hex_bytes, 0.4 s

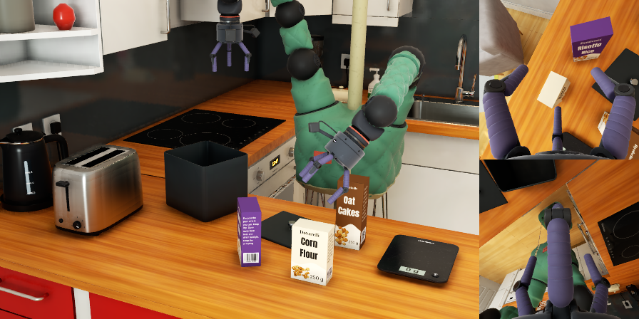R -31 375 2002, 0 100 0, -90 0 44, 102. L 169 548 1412, -67 72 -16, -35 -12 93, 102. Camera 770, 0 32 95, 100 0 0

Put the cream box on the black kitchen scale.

80080080080080080000184B75A90693E8B04B6000
